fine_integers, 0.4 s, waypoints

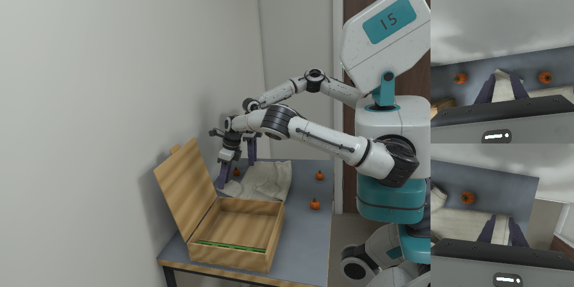R 576 -151 26, 7 0 -100, 5 -100 0, 37. L 628 72 27, 31 2 -95, 5 -100 0, 41. Base. Camera 120 1075 609, 43 -83 -34, -90 -41 -14
57550,-15147,2565,-31362,-837,-1135,3714,62798,7219,2730,-30904,-843,-4914,4073,0,0,0

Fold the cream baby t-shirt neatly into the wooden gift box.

57605,-14975,1608,-31363,-837,-1146,3714,62715,7178,2143,-30903,-834,-4922,4073,-7,6,-1
